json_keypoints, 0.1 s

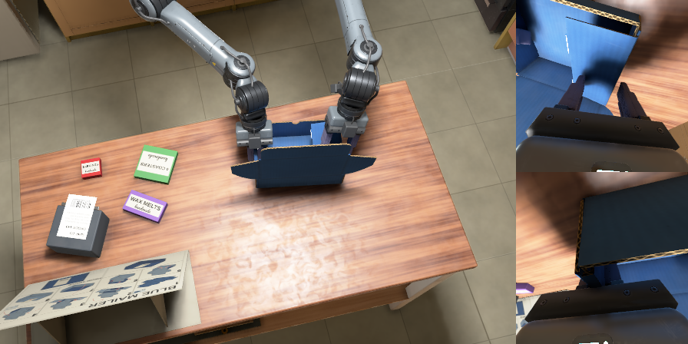R 456 -111 26, 45 -9 -89, 20 98 0, 14. L 503 98 93, 31 -26 -91, 20 96 -21, 60. Base. Camera 1029 -225 1343, -38 8 -92, 25 97 -2
{"right": {"points": [401.4, -100.3, 132.0, 452.4, -127.6, 25.6, 459.1, -94.6, 25.6]}, "left": {"points": [465.4, 129.6, 202.2, 510.6, 136.2, 84.2, 494.4, 59.5, 100.9]}, "base": [0.0, 0.0, 0.000]}

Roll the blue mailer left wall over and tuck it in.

{"right": {"points": [395.7, -99.8, 121.5, 449.4, -126.9, 16.4, 455.7, -95.8, 16.5]}, "left": {"points": [454.1, 110.8, 187.3, 506.0, 125.9, 73.9, 490.7, 53.7, 81.5]}}
